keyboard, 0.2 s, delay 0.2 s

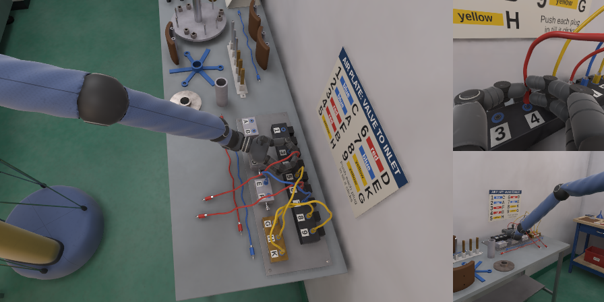R 245 960 471, 95 11 -28, -29 6 -95, 2, tips 0 -16 160, 15 5 161, -15 12 161. Base. Camera 1041, -1 88 47, 100 1 0

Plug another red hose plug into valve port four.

> f1 x2 thumb 0 2 -2 index 0 -1 -1 middle 0 -2 -1
